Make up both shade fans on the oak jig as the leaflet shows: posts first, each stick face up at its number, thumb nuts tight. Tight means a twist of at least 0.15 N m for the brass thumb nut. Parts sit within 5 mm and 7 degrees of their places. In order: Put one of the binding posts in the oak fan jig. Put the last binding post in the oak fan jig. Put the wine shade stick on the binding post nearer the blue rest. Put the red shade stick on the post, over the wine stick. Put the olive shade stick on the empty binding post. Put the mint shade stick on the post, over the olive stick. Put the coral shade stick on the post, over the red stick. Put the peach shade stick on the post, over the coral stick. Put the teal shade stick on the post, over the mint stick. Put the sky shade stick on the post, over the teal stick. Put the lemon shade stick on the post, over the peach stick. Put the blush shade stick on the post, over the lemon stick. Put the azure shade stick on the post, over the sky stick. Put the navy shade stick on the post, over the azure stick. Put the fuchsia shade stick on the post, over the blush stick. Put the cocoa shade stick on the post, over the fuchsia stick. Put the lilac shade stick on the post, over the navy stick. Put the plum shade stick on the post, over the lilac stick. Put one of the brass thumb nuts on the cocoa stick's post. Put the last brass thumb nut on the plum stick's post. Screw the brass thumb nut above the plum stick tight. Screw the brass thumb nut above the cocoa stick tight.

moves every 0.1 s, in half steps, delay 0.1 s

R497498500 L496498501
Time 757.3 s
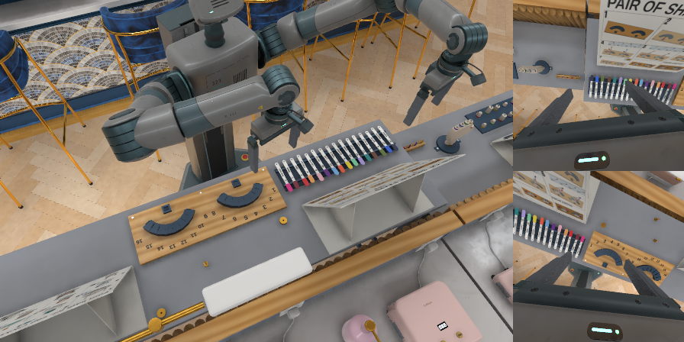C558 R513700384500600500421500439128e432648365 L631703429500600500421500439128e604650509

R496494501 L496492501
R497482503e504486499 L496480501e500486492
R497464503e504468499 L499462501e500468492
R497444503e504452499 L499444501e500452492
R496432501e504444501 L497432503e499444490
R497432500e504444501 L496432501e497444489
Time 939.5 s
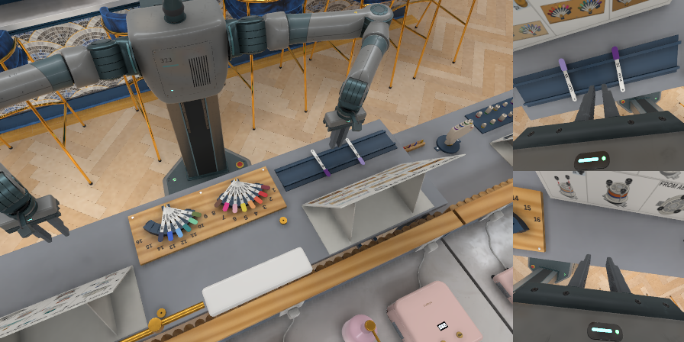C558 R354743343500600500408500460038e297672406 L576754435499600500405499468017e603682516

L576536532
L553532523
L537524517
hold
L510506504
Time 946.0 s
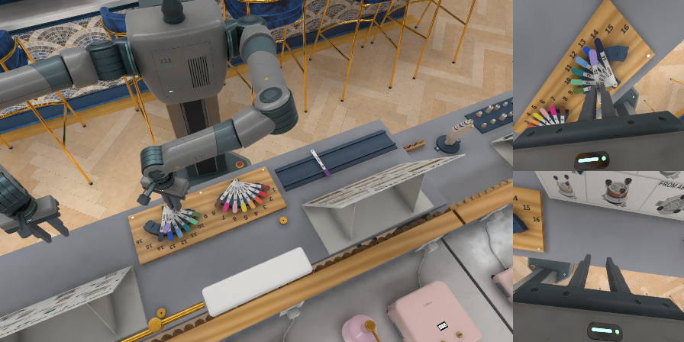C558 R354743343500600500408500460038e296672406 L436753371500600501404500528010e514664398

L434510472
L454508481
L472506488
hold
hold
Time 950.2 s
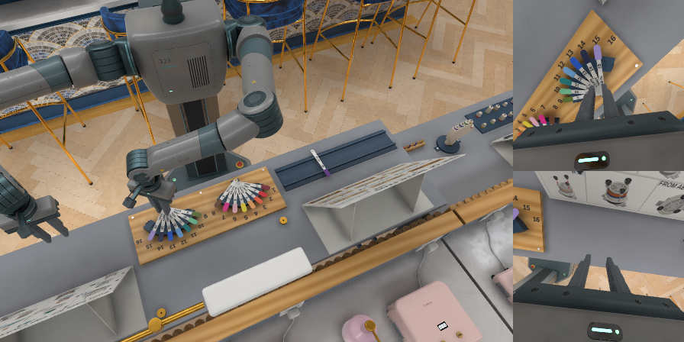C558 R354743343500600500408500460038e297672406 L428754370500600499404500528017e506665397

L634494560503482500500
L636498563501480499500
L636500565501476499500
L638500567501476499500e627486553
L639498565501474499500e629488561
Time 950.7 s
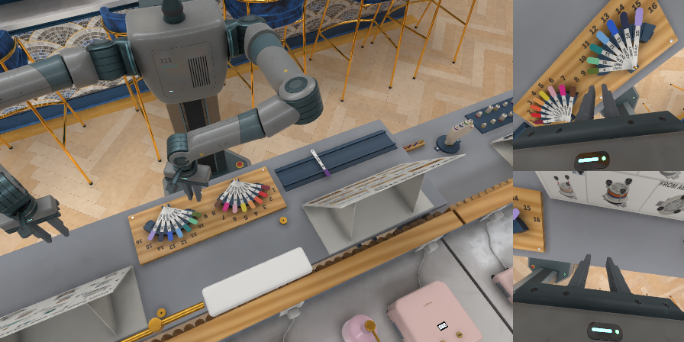C558 R354743343500600500408500460038e296672406 L453752381500600499401500516017e532659404

L639498565501474499500e625488568
L638498564501472499500e623494575
L638500564501472501500e623496587
L638500564501472501500
L638498564501472499500
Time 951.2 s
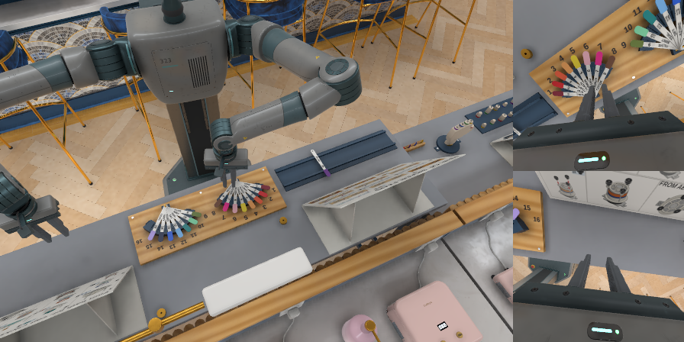C558 R354743343500600500408500460038e296672406 L481752394500600499400500497017e558657419

L636498565501472499500
L635498564501472499500
L636500563501472499500e602512627
L638500564501474499500
L636500565501476499500
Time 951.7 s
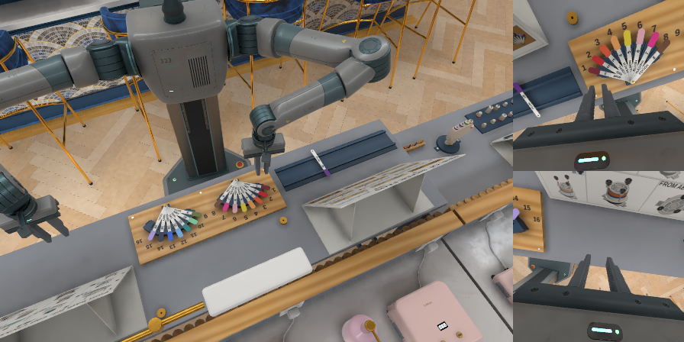C558 R354743343500600500408500460038e296672406 L506752405499600499402499479017e582659442

L636500565501478499500
L636502565501480499500
L635506561501480499500e560540656
L627518558e546542645
L614528554500490497500
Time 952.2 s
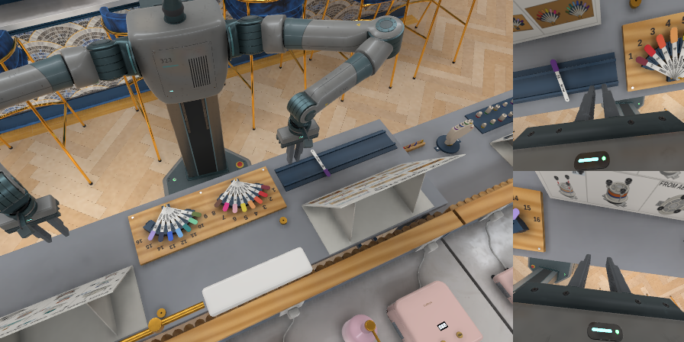C558 R354743343500600500408500460038e296672406 L534753418499600500407499464017e599666475

L594536545
L576538535
L555534525
L537526517
L520514512500500500500
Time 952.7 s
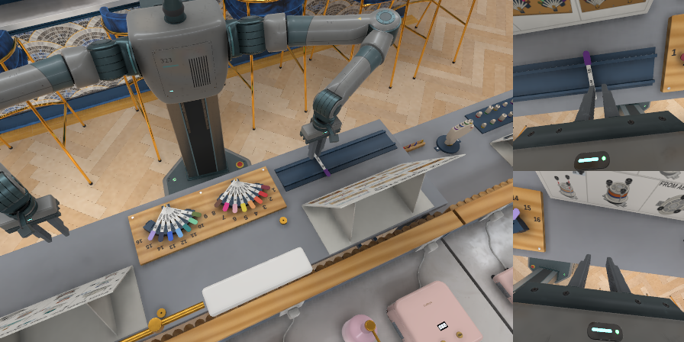C558 R354743343500600500408500460038e297672406 L555760428500600500409500458017e603675496

hold
L503500503
hold
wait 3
L499500501
L497500500
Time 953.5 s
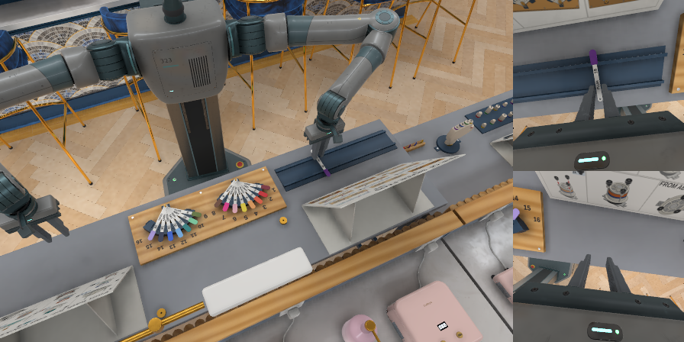C558 R354743343500600500408500460038e297672406 L558762429500600500409500458017e604676499

hold
L499498501
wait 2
L500502503
L500508503
L500510503
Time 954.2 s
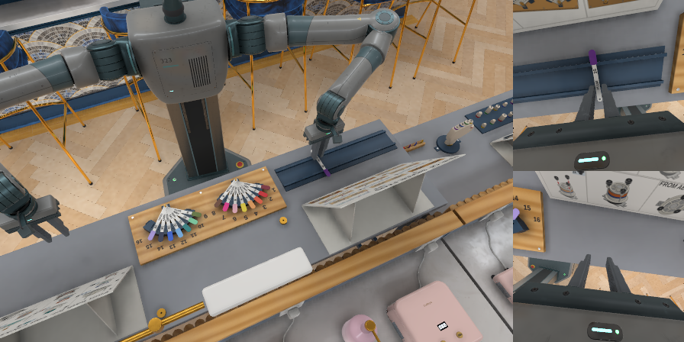C558 R354743343500600500408500460038e297672406 L558762429500600500409500458017e604676498

L500512503
L499510501
L499508501
hold
L501502501
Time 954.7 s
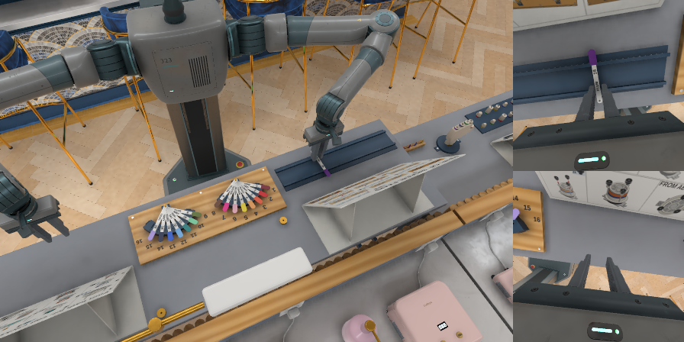C558 R354743343500600500408500460038e297672406 L558764429500600500409500458017e604677498

hold
L500500503500500500483
hold
hold
hold
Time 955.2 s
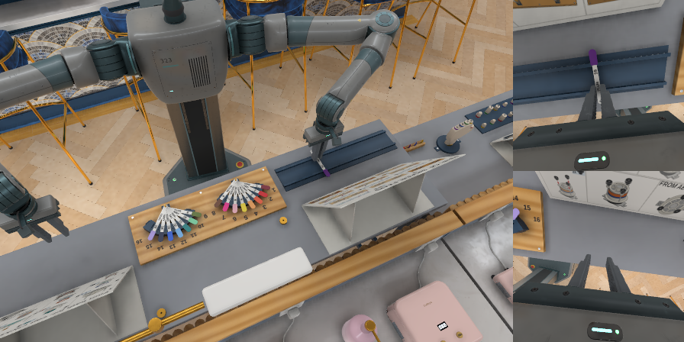C558 R354743343500600500408500460038e297672406 L558764428500600500409500458010e604677498

L500490503
L500472503
L492450497
L473432490
L445434478
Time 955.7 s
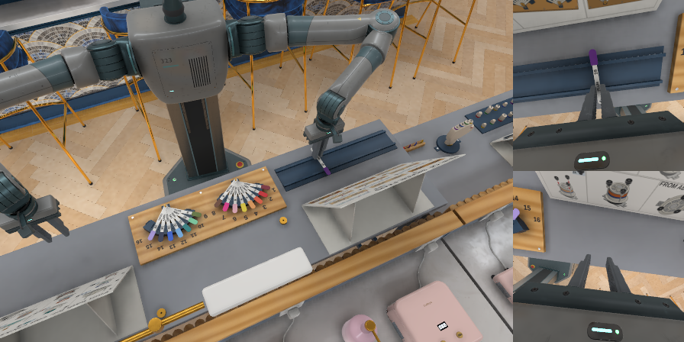C558 R354743343500600500408500460038e297672406 L557760428500600500409500458010e604676498

L411454463500504500500
L386476452500510500500
L371492445500518500500e460450341
L366496443500524500500e448456335
L365498444499528501500e436458339
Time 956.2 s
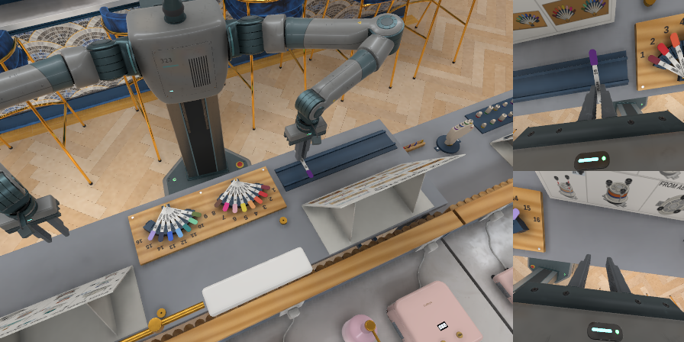C558 R354743343500600500408500460038e297672405 L538753419501600500407501464010e600668479

L365498444500530503500
L366500446500532503500
L368500444500534503500
L366500443499536501500e403484363
L366498443499538501500e398486373
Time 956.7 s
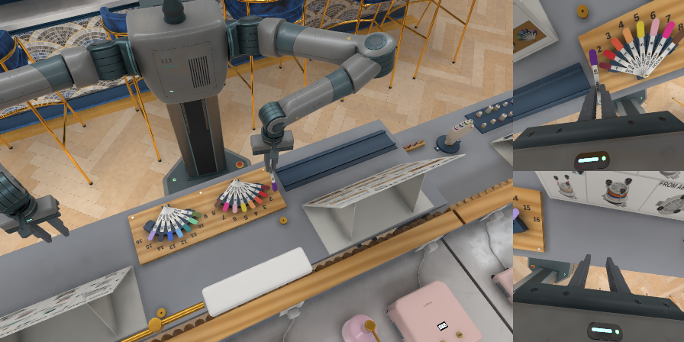C558 R354743343500600500408500460038e296672406 L511753407501600501401501485010e585661446

L368498444499538501500e388490380
L368498444499538501500e388498391
L368498444499538501500e385502399
L368500444499538501500e382506408
L369498443499538501500e379508416
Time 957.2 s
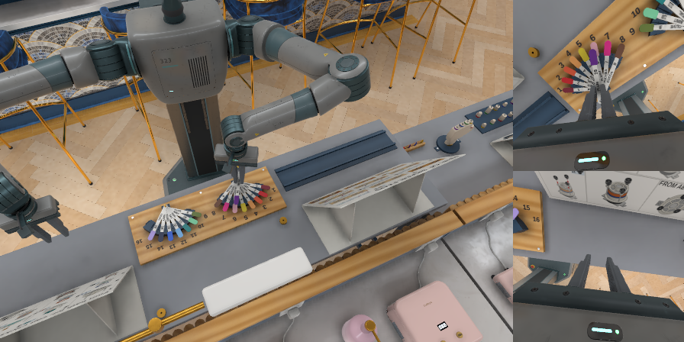C558 R354743343500600500408500460038e296672406 L484753395501600501401501512010e563659422

L368498444499538501500e379512425
L368498444499536501500e378516432
L368498444499534501500e376518439
L368498444499532501500e375520446
L369498446499530501500e373524453
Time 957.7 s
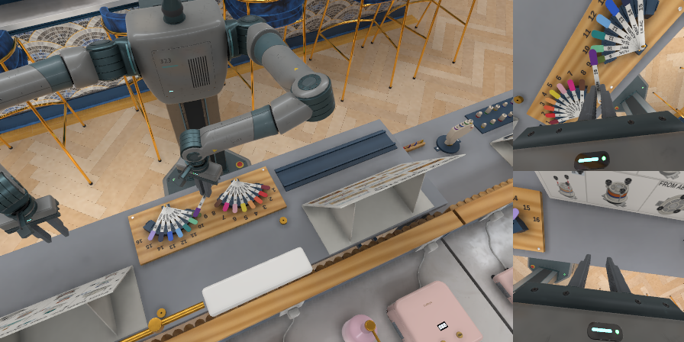C558 R354743343500600500408500460038e296672406 L459752384501600501406501535010e537660406

L371498445499528501500e372526460
L375500446497524503500e375524469
L382502450499518501500
L397506458
L414508463
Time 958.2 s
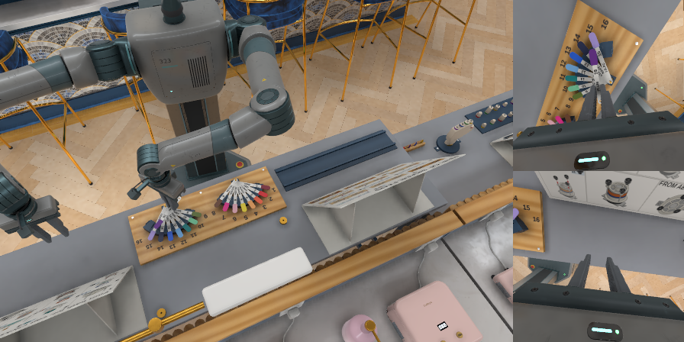C558 R354743343500600500408500460038e296672406 L431753371501600501415500553010e512665398

L434510472
L454510481
L472506488
L486502494
L496500499499502501500
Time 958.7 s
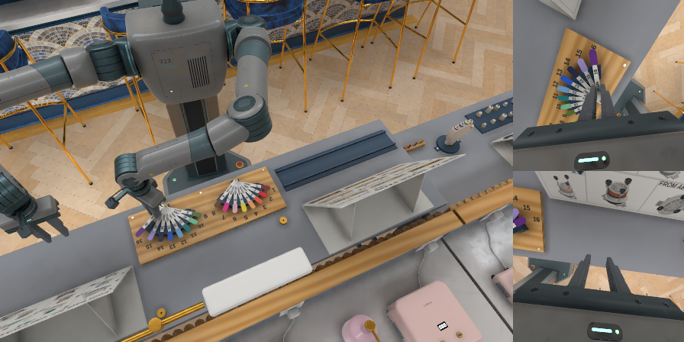C558 R354743343500600500408500460038e297672406 L419755366500600501416500553010e497669396

hold
hold
hold
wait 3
L504498504
hold
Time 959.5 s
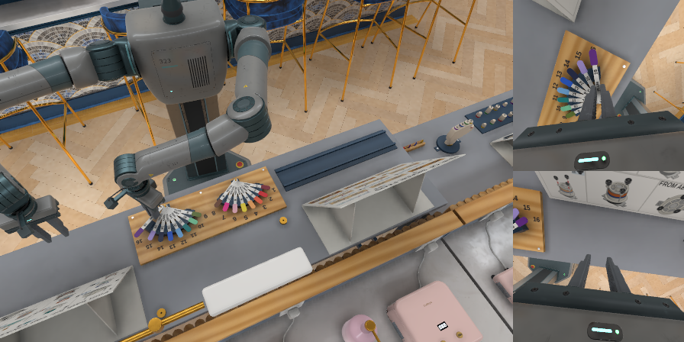C558 R354743343500600500408500460038e297672406 L419755366500600500416500554010e497670396

hold
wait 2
L507498510
L513498516
L514500517
L513500516
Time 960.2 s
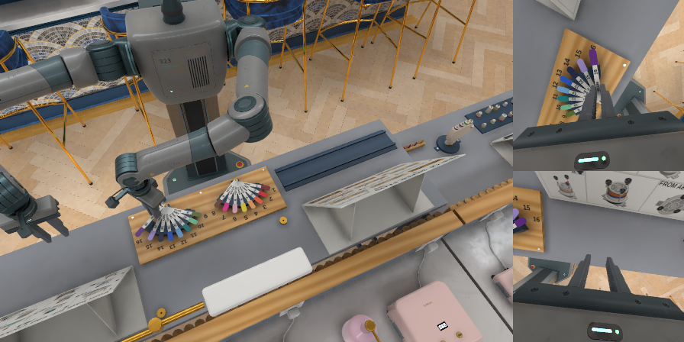C558 R354743343500600500408500460038e297672406 L419755366500600500416500554010e498669396

L508502511
L504504507
L501508504
L503508503e497502500
L503506503
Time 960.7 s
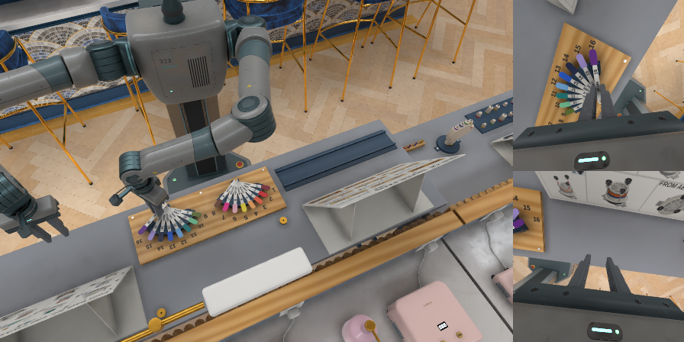C558 R354743343500600500408500460038e297672406 L421756368500600500416500554010e500670396

hold
hold
hold
hold
L501504501
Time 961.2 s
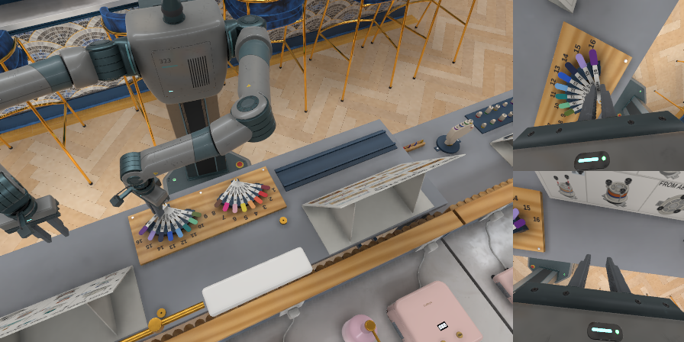C558 R354743343500600500408500460038e297672406 L421757368500600500416500554010e500669396

L500508503
L500512503
R504498501500500500506 L501510504500500500510
R517498500500504500500 L503506503500500500507
R534500498499508499500 L503498503
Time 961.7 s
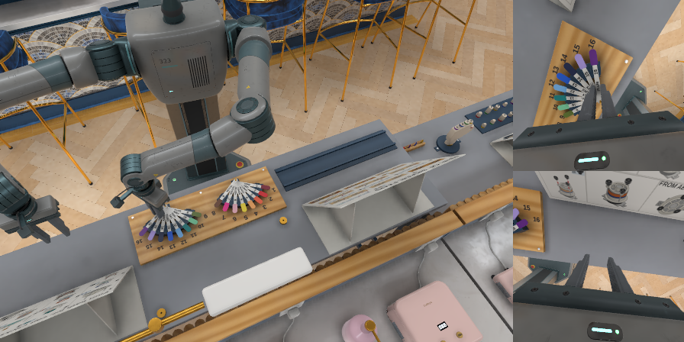C558 R354743343500600500408500460044e297672406 L421759368500600500416500554020e499670396

R560502492497516500500 L506482503
R582506487496524499500 L514466503
R608508482493536498500e557480439 L541458502499496501500
R625510479493544498500e575474427 L572462500499492501527
R636510476490552498500 L602474499500478500500
